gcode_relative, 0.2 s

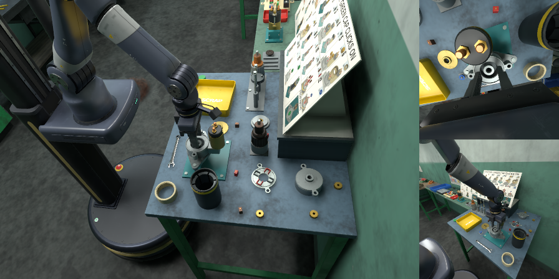R 466 -113 111, -1 0 -100, 1 -100 0, 37. Base. Camera 705 -661 793, -22 61 -76, 97 17 -14

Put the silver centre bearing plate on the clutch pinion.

G91 G1 X0.3 Y-0.8 Z37.5 A0.0 B0.0 C0.0 S36.1
